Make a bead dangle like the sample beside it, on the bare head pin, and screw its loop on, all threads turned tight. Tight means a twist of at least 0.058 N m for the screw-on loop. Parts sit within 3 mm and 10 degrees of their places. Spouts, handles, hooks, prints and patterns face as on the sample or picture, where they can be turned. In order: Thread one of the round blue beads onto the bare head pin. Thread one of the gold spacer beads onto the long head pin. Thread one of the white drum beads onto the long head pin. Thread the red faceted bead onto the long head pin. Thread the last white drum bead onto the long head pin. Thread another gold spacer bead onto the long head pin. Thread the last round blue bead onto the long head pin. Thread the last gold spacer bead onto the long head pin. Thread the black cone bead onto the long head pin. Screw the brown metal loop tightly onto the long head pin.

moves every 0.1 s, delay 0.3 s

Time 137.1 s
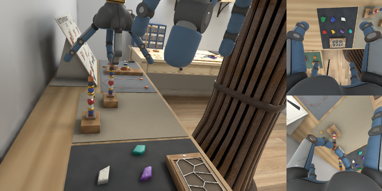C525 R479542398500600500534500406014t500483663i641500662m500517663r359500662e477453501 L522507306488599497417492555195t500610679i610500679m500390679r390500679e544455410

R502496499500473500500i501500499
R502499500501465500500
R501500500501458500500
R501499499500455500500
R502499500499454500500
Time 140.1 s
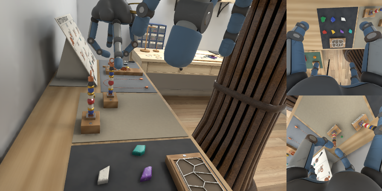C525 R479537397500600500406500467014t500483663i645500657m500517663r356500660e476457502 L522507306488599497417492555195t500610679i610500679m500390679r390500679e544455410

R501499500500461501500
R501500499500468500500e500506495
R502505499500475500500
R502510500500482500500
R501509500500491501500
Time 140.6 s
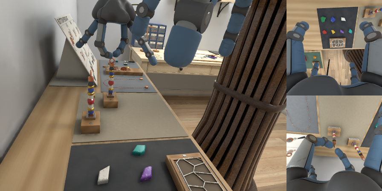C525 R479537398500600500462500408014t500483663i645500657m500517663r356500660e476458502 L522507306488599497417492555195t500610679i610500679m500390679r390500679e544455410

R501507500
R502503500500500500500
hold
hold
Rt500504500m500497500r498500498
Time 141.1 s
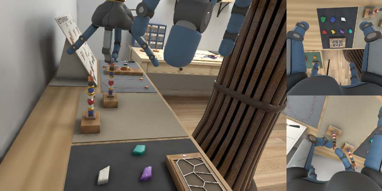C525 R479542398500600500489500401014t500483663i645500657m500517663r356500660e476461502 L522507306488599497417492555195t500610679i610500679m500390679r390500679e544455410

Rt500505500m500495500
Rt500505500
Rt500505500m500495500r497500497
Rt500505500m500495500
Rt500501499m500499499
Rt500502497i497500503m500495495r498500498
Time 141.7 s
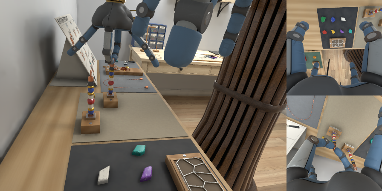C525 R479542398500600500489500401006t500488663i645500657m500513663r357500661e476461502 L522507306488599497417492555195t500610679i610500679m500390679r390500679e544455410

Rt500504495i494500505m500492492r502500502
R501499499500501500500t500506495i492500506m500490492r506500505
R501500499500505500500t500505496i492500506m500492494r508500506
R501500500500511500500i492500506r508500506
R501500500501519500500i492500505r506500504
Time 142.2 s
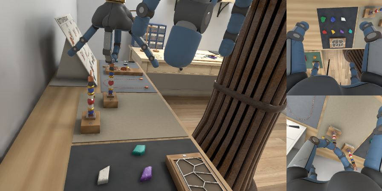C525 R479542398500600500489500401000t500491662i643500660m500510661r359500662e476461502 L522507306488599497417492555195t500610679i610500679m500390679r390500679e544455410

R501500500501527500500i492500505r506500504
R502500500500537501500i492500505r505500503
R502499500500544501500i493500504r506500503e499505499
R502499500500547500500i493500504r505500503
R501499500500547500500t500505496i493500504m501493495r505500503
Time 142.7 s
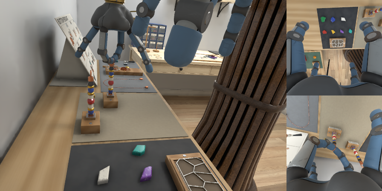C525 R479542398501600500462501408000t500491661i631500668m499509661r369500670e476461501 L522507306488599497417492555195t500610679i610500679m500390679r390500679e544455410

R501499499500547500500i494500503r506500503
R502499499500546500500i494500503r503500502
R502499500500539500500i495500503r502500501
R502499500500529500500r502500501
R501499500500515500500r501500500
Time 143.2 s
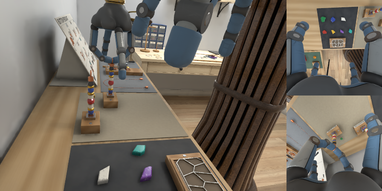C525 R479543398500600500405500470000t500491661i621500674m499509661r377500674e476462501 L522507306488599497417492555195t500610679i610500679m500390679r390500679e544455410

hold
Rr501500500
Rr502500501
R502499500500502500500
R502499500500512500500r503500501
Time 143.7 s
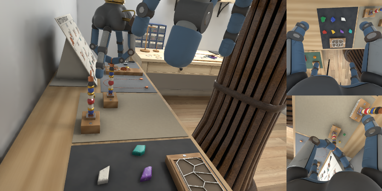C525 R479543398500600500401500514000t500491661i616500677m499509661r380500675e476461501 L522507306488599497417492555195t500610679i610500679m500390679r390500679e544455410

R502499500500522501500
R502499500500532501500
R502499500500538500500e500506498
R501499500500541500500
R501499500500542500500
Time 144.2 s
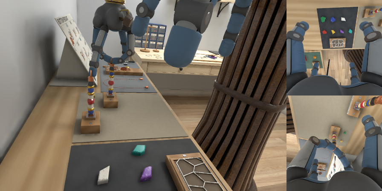C525 R479543398500600500407500537000t500491661i616500677m500509661r384500677e476461501 L522507306488599497417492555195t500610679i610500679m500390679r390500679e544455410

R501499499500541500500
R502499499500539500500
R502499499500534500500
R502499500500525500500
R502499500500513501500
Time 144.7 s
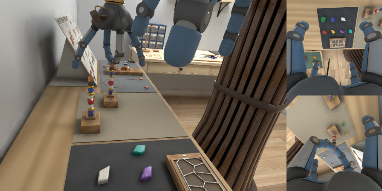C525 R478543398500600500460500592000t500491661i616500677m500509661r384500677e476462501 L522507306488599497417492555195t500610679i610500679m500390679r390500679e544455410

R501499500500504501500
hold
hold
R502499500500511500500
R502499500500524500500
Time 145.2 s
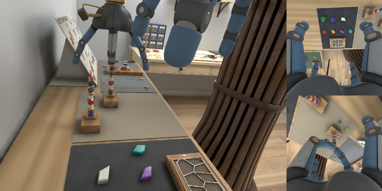C525 R478543397500600500490500599000t500491661i616500677m500509661r384500677e476461501 L522507306488599497417492555195t500610679i610500679m500390679r390500679e544455410

R502499500500534500500
R502499500500541500500e499506498
R501499500500544500500
R501499499500544500500
R502499499500544500500
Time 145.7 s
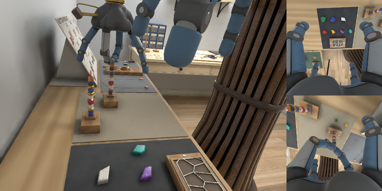C525 R479543398500600500529500596000t500491661i616500677m500509661r384500677e476461501 L522507306488599497417492555195t500610679i610500679m500390679r390500679e544455410

R502499499500545500500
R502499500500545501500
R501499500500543501500
R501499500500536500500m498492494
R501499500500528500500e499505497
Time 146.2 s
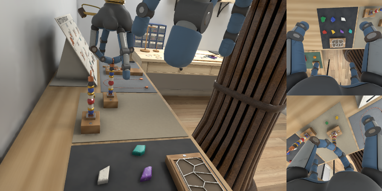C525 R479543397500600500591500541000t500491661i616500677m501509661r384500677e476462502 L522507306488599497417492555195t500610679i610500679m500390679r390500679e544455410

R502499500500516500500
hold
hold
R501499499500485500500
R501499499500472500500
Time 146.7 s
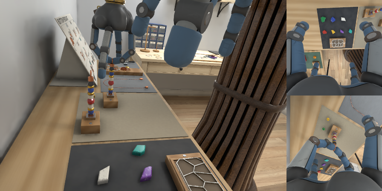C525 R479543398500600500600500491000t500491661i616500677m501510662r384500677e476462502 L522507306488599497417492555195t500610679i610500679m500390679r390500679e544455410

R501499500500479500500
hold
R502498500500499501500
hold
Rt500504497m499494496
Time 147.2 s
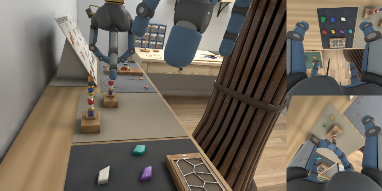C525 R478543398501600500598500519000t500492661i616500677m500509661r384500677e476462502 L522507306488599497417492555195t500610679i610500679m500390679r390500679e544455410

Rt500501499m500498499
Rt500499500m500501500
Rt500498500m500502500
Rt500498500m500502500
Rt500497500m500503500
Rt500494500i506500497m500506500r494500497
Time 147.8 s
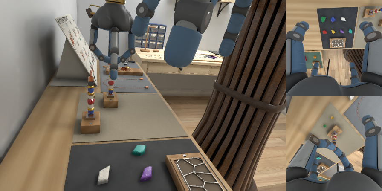C525 R479542398500600500598500519000t500491661i616500677m500509662r384500677e476462502 L522507306488599497417492555195t500610679i610500679m500390679r390500679e544455410

Rt500489501i517500491m500512501r484500491
Rt500489501i520500489m500511501r480500488
Rt500492501i518500488m500508501r480500487
Ri512500491m500504501r485500489
Ri509500492
R501498500i510500491r494500495
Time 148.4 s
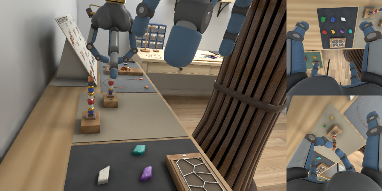C525 R479542398500600500598500519021t500479662i630500670m500520662r371500670e476462502 L522507306488599497417492555195t500610679i610500679m500390679r390500679e544455410

R502488500i507500493m500501500
R503476500i506500495
R509465501i503500497
R516461503i503500497
R527463505i503500497
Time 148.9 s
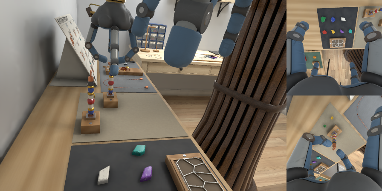C525 R479541398500600500598500519029t500476663i641500662m500524663r355500658e476461502 L522508306488599497417492555195t500610679i610500679m500390679r390500679e544455410

R536470507
R542478509e501492500
R543485509
R537491507
R528494505
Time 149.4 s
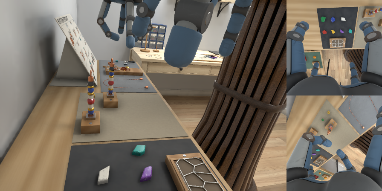C525 R489522400499600499598501519029t500476663i645500658m500525663r355500658e477450504 L522507306488599497417492555195t500610679i610500679m500390679r390500679e544455410

R516498503
hold
hold
R501499499
hold
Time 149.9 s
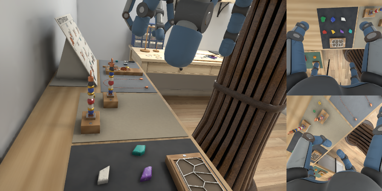C525 R505517404499600499598501519029t500476663i646500658m500525663r355500658e477447504 L522507306488599497417492555195t500610679i610500679m500390679r390500679e544455410

hold
hold
hold
hold
hold
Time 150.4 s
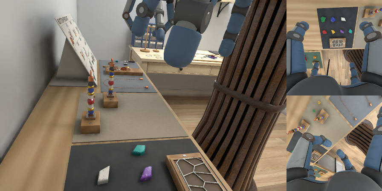C525 R505517404500600500598500519029t500476663i646500658m500525663r355500658e477447504 L522507306488599497417492555195t500610679i610500679m500390679r390500679e544455410

hold
hold
hold
hold
hold
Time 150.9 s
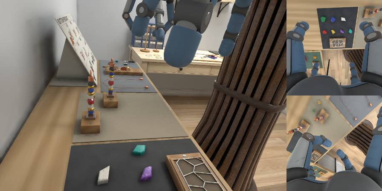C525 R505517404500600500598500519029t500476663i646500658m500525663r355500658e477447504 L522507306488599497417492555195t500610679i610500679m500390679r390500679e544455410

done
